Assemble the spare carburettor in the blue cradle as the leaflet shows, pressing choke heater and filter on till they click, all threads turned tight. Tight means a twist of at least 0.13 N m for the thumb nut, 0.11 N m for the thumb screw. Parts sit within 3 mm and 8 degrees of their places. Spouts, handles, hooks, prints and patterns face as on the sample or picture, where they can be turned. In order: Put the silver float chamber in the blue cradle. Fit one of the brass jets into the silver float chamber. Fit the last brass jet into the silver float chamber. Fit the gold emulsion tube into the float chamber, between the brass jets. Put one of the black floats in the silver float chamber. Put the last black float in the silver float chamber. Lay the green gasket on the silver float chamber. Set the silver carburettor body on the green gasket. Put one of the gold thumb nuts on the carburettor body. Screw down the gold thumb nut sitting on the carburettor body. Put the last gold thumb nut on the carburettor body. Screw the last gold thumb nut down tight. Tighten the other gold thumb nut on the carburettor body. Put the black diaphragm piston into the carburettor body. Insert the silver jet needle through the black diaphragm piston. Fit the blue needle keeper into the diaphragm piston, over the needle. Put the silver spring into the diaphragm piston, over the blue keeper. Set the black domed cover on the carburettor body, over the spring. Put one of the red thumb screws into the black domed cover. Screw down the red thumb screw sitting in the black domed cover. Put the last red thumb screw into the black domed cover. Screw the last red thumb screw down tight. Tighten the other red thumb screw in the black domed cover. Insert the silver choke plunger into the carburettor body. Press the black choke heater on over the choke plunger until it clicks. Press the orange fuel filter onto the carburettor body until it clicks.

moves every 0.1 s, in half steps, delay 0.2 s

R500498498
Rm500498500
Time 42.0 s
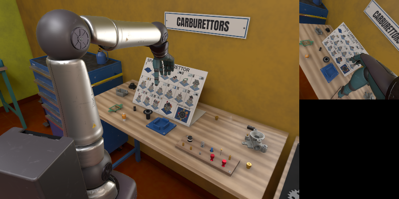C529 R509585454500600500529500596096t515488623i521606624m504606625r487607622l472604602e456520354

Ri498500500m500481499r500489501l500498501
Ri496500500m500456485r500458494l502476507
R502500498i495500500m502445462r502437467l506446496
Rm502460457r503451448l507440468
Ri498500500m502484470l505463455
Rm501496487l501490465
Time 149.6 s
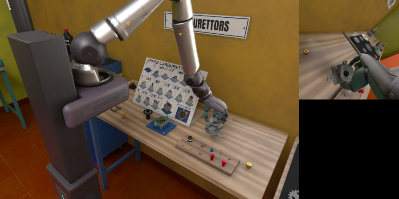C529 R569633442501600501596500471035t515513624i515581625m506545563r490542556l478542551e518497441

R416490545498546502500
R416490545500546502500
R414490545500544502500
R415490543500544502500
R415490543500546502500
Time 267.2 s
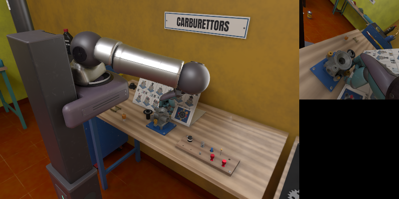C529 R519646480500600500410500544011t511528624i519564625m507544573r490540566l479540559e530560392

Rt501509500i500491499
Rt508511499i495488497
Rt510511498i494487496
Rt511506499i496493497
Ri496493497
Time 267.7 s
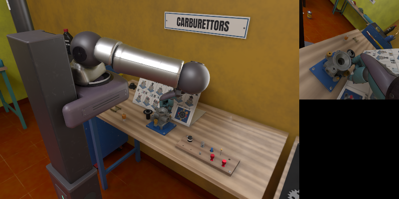C529 R519646481500600500410500544000t504539624i526555625m507544573r490540566l479540559e530560392

Rt511506499i496493497
Rt510507498i495492496
Rt511507497i495491496
Rt511508497i495491496
Rt512509496
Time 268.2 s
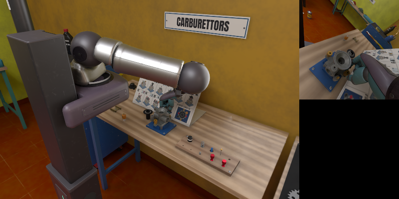C529 R519646481500600500410500544000t507536624i521558626m507544573r490540566l479540559e530560392

Ri498489496
Rt509512496
Rt504497500i499503500
Rt503494500i499506500
Rt502495500i500506500
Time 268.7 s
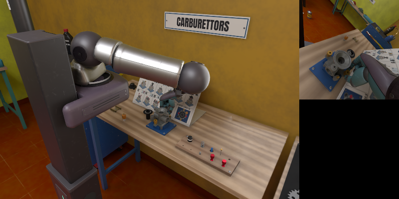C529 R519646481500600500410500544004t513533624i516560625m507544573r490540566l479540559e530560392

Rt496498500i504503500
Rt490502500i510499500
R498500500t487505500i512495500
Rt490507500i509493500
Rt498508500i503492499
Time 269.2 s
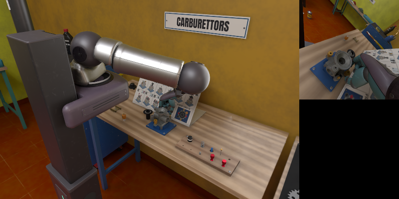C529 R519646480500600500410500544008t506530624i525563625m507544573r490540566l479540559e530560392

Rt506511500i497489498
Rt510512499i494487497
Rt511507500i495492498
Rt510506499i495493497
Rt510506498
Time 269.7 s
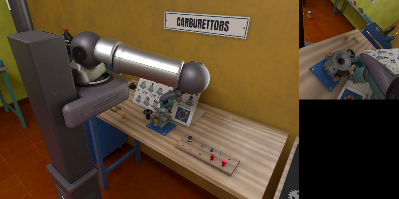C529 R519646481500600500410500544000t505539625i526555626m507544573r490540566l479540559e530560392

Rt511507497i496492496
Ri496492496
Rt511508497i495491496
Rt511509497
Rt511510496i497490496
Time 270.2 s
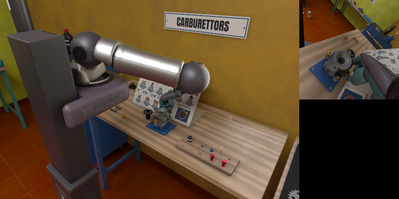C529 R519647481500600500410500544000t507536624i522558625m507544573r490540566l479540559e530560392

Rt510512496
Rt505498500i498502500
Rt504496500i499505500
Rt503495500i499506500
Rt499497500i502504500
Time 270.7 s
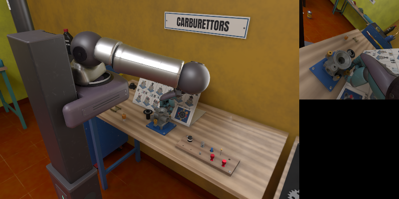C529 R519647480500600500410500544007t514531624i516561625m507544573r490540566l479540559e530560392

Rt492500500i508501500
Rt487504500i512496500
Rt487507500i511494500
Rt494507500i505493500
Rt503509500i498491499
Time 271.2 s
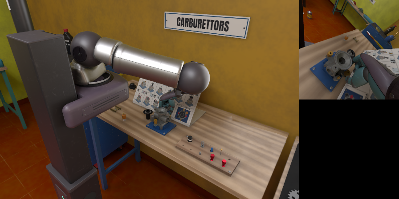C529 R519646480500600500410500544006t503532624i527562626m507544573r490540566l479540559e530560392

Rt509512499i494487497
Rt510511498i494487496
Rt510506499i496493497
hold
Rt511506498i496492496
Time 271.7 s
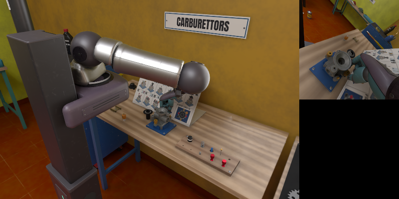C529 R519646481500600500410500544000t504539624i525555626m507544573r490540566l479540559e530560392

Ri496492496
Rt511507497i495491496
Rt512508497
Ri496490496
Rt511511496
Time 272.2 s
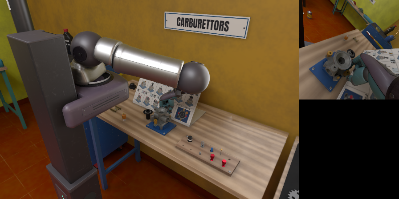C529 R519647481500600500410500544001t508535624i519558625m507544573r490540566l479540559e530560392

hold
Rt504497500i499504500
Rt503494500i499506500
Rt501495500i500506500
Rt495498500i505503500
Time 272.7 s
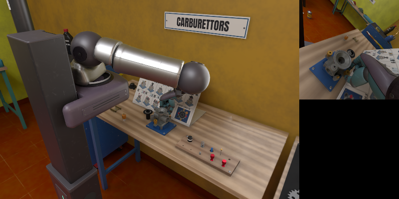C529 R519647480500600500410500544007t514530624i515562625m507544573r490540566l479540559e530560392

Rt489502500i511498500
Rt487506500i512494500
Rt491507500i508493500
Rt499509500i501492499
Rt507511499i496489498
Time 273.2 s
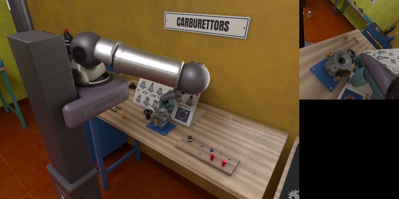C529 R519646480500600500410500544006t503532624i527561625m507544573r490540566l479540559e530560392

Rt511512498i494487496
Rt511506500i496492498
Rt510505499i496493497
Rt510505499i495493497
Rt510506498
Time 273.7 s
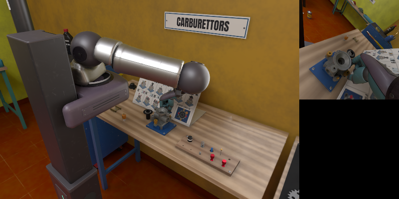C529 R519646481500600500410500544000t505538624i525555625m507544573r490540566l479540559e530560392

Rt511507497i495492496
Rt512509497i496491496
Ri496490496
Rt511511496
hold
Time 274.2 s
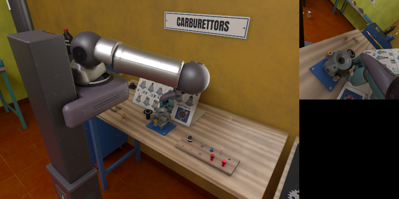C529 R519646481500600500410500544002t510535624i518559625m507544573r490540566l479540559e530560392

Rt505498500i499503500
Rt504495500i499506500
Rt503495500i499506500
Rt498497500i503503500
Rt490500500i508500500
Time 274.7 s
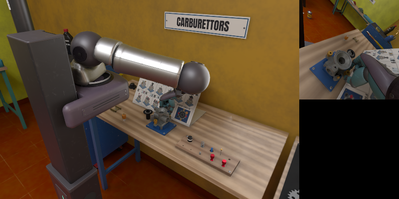C529 R519646480500600500410500544009t516529624i515564625m507544573r490540566l479540559e530560392

Rt487505500i512495500
Rt488507500i510494500
Rt496508500i504493500
Rt504510499i497490498
Rt510512498i494487496
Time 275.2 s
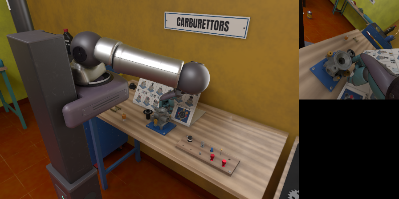C529 R519646481500600500410500544002t501534624i529560626m507544573r490540566l479540559e530560392

Rt511507499i495491497
hold
Rt510505499
Rt510506499i496492497
Rt511507498i495492496
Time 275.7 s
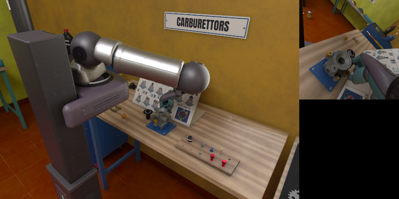C529 R519646481500600500410500544000t505538624i525556625m507544573r490540566l479540559e530560392

Rt511507497i495491496
Rt511509497i496490496
Rt511510496i497490496
hold
Rt506498500i498502500
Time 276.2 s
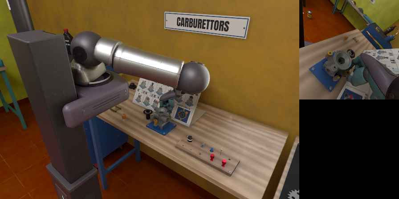C529 R519646481500600500410500544002t510534624i517559625m507544573r490540566l479540559e530560392

Rt505496500i500504500
Rt504494500i499506500
Rt500496500i501504500
Rt493499500i506502500
Rt488504500i511497500
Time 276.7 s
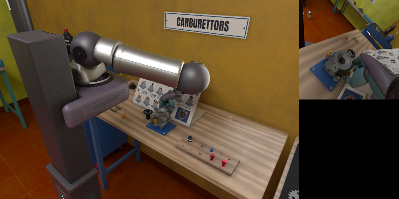C529 R519646480500600500410500544011t515528624i515564625m507544573r490540566l479540559e530560392

Rt487507500i512494500
Rt493508500i507493500
Rt501509500i500491499
Rt508511499i495488497
Rt510511498i494487496
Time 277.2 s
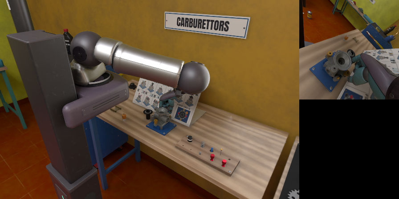C529 R519646481500600500410500544000t502536624i528558626m507544573r490540566l479540559e530560392

Rt510506499i495493497
Rt510505499
Rt511506499
Rt511507498i496492497
Rt511508497i495491496
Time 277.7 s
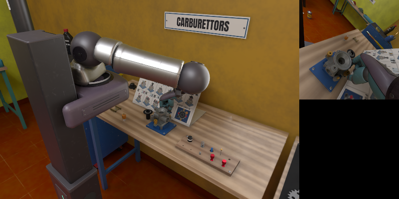C529 R519646481500600500410500544000t505538624i524556625m507544573r490540566l479540559e530560392

Rt511508497
Rt511510496i497490496
Rt510511496
hold
Rt505497500i498503500
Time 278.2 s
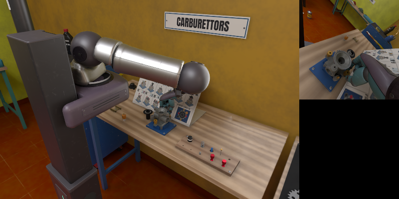C529 R519646481500600500410500544002t511534624i517559625m507544573r490540566l479540559e530560392

Rt504494500i498506500
Ri499506500
Rt497497500i504503500
Rt490501500i510499500
Rt486505500i512495500
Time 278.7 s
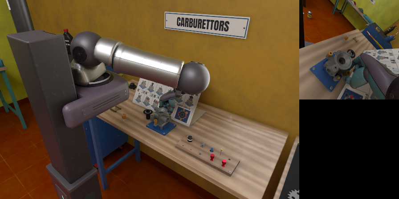C529 R519646480500600500410500544011t514528624i516565625m507544573r490540566l479540559e530560392

Rt490508500i509493500
Rt498509500i503492499
Rt506511500i497489498
Rt510512498i494487496
Rt511507499i495492497
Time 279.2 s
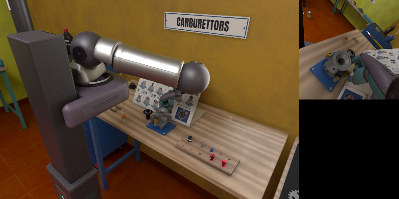C529 R519646481500600500410500544000t503538624i528555625m507544573r490540566l479540559e530560392

Ri495493497
hold
Rt511507498i496492497
Rt511507497i495492496
Rt512508497
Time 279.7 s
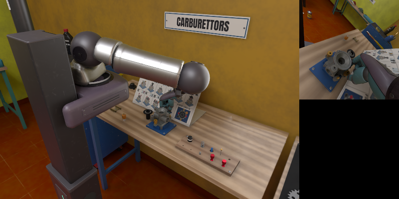C529 R519647481500600500410500544000t505538624i524556625m507544573r490540566l479540559e530560392

Ri496490496
Rt511511496i498490496
hold
Rt505498500i498502500
Rt504495500i498505500
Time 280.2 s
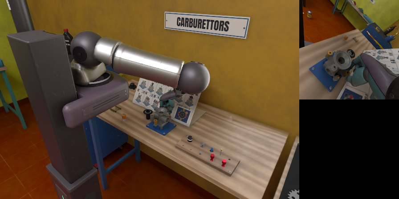C529 R519646481500600500410500544003t512534624i517559625m507544573r490540566l479540559e530560392

Rt504494500i499506500
Rt499497500i502504500
Rt492500500i508501500
R498500500t487504500i512496500
Rt487507500i511493500
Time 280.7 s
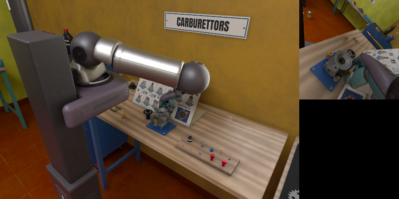C529 R519646480500600500410500544011t512528624i519565625m507544573r490540566l479540559e530560392

Rt494508500i505493500
Rt503510500i498491499
Rt509512499i494488497
Rt510511498i494487496
Rt510506499i496493497
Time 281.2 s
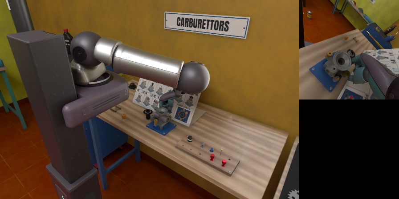C529 R519647481500600500410500544000t504539625i526555625m507544573r490540566l479540559e530560392

Rt510505499
Rt511506498i496492496
Rt511507498i495492497
Rt512507497i495491496
Rt512509497i496491496
